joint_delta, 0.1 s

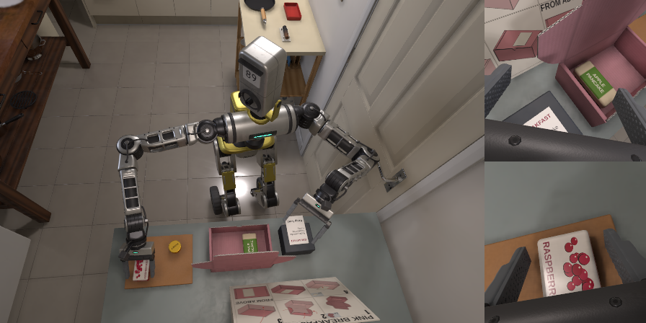R joints 60 91 -70 92 -104 37 20, 495 -561 891, 69 -13 -71, -19 -98 0, 80. L joints 83 37 -60 106 80 -65 14, 510 22 1071, 47 -65 -61, -81 -59 0, 110. Torso joints 333. Base. Camera 724 -302 2018, -47 18 -86, 24 97 6

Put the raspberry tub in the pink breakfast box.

R493496495496494488505500 B500500500
